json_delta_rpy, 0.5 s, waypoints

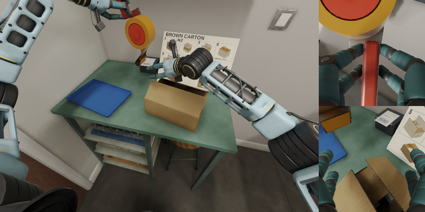R 625 172 216, 59 62 -51, 72 -69 0, 109, tips 19 -63 131, 19 63 131, -19 62 131, -19 -63 131. L 642 330 419, 87 -34 -36, 17 89 -42, 15, tips 19 15 131, 19 -16 131, -19 -17 131, -19 14 130. Base. Head 18 46. Camera 132 28 512, 66 22 -72, 31 -95 0

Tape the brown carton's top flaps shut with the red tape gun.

{"right": {"position": {"x": -0.8, "y": -1.2, "z": -39.0}, "rotation": {"roll": 1.5, "pitch": -1.2, "yaw": -1.7}, "grip": 0.83, "thumb": {"thumb_x": 0.0, "thumb_y": 9.2, "thumb_z": 2.0}, "index": {"index_x": 0.0, "index_y": -12.6, "index_z": 3.0}, "middle": {"middle_x": 0.0, "middle_y": -12.1, "middle_z": 3.0}, "ring": {"ring_x": 0.0, "ring_y": 13.3, "ring_z": 3.1}}, "left": {"position": {"x": -0.3, "y": 0.2, "z": 0.7}, "rotation": {"roll": -0.3, "pitch": 0.0, "yaw": 0.0}, "grip": 0.00, "thumb": {"thumb_x": 0.7, "thumb_y": -29.3, "thumb_z": -15.6}, "index": {"index_x": -1.0, "index_y": 44.0, "index_z": -37.0}, "middle": {"middle_x": -1.0, "middle_y": 45.9, "middle_z": -37.5}, "ring": {"ring_x": -1.0, "ring_y": -41.3, "ring_z": -30.2}}}
